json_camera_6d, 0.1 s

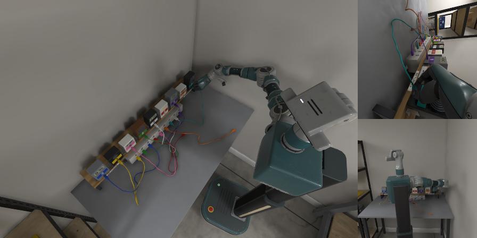R 124 -234 1345, -58 10 81, -53 71 -47, 1, tips 15 35 124, 16 57 126, 7 45 63, -10 43 56, -22 42 51. Base. Camera 1119, 0 -55 -83
{"arm": {"position": [0.124, -0.234, 1.345], "rotation": [0.621, 0.700, 0.354, -0.531, 0.707, -0.467], "gripper": 0.001, "thumb": [0.015, 0.035, 0.124], "index": [0.016, 0.057, 0.126], "middle": [0.007, 0.045, 0.063], "ring": [-0.010, 0.043, 0.056], "little": [-0.022, 0.042, 0.051]}, "base": [0.000, 0.000, 0.000]}

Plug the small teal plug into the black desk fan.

{"arm": {"position": [0.121, -0.237, 1.347], "rotation": [0.628, 0.689, 0.360, -0.514, 0.716, -0.472], "gripper": 0.000, "thumb": [0.019, 0.066, 0.110], "index": [0.022, 0.027, 0.110], "middle": [0.007, 0.045, 0.063], "ring": [-0.010, 0.043, 0.056], "little": [-0.021, 0.041, 0.052]}, "base": [0.000, 0.000, 0.000]}
